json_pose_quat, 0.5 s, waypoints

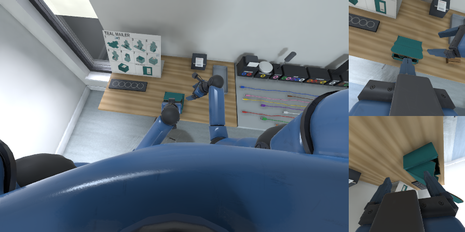R 527 -176 936, 32 39 -86, -81 58 -4, 89. L 426 -36 1011, 64 -9 -76, -17 -99 -2, 0. Base. Camera 86 -7 1667, 37 -5 -93, -12 -99 0
{"right": {"position": [0.527, -0.176, 0.936], "rotation": [0.242, -0.445, 0.856, 0.101], "gripper": 0.089}, "left": {"position": [0.426, -0.036, 1.011], "rotation": [0.018, 0.934, -0.082, 0.346], "gripper": 0.000}, "base": [0.000, 0.000, 0.000]}

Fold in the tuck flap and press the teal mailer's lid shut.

{"right": {"position": [0.575, -0.128, 0.919], "rotation": [0.247, -0.272, 0.864, 0.344]}, "left": {"position": [0.432, -0.053, 1.023], "rotation": [0.038, 0.945, -0.122, 0.301], "gripper": 0.005}}
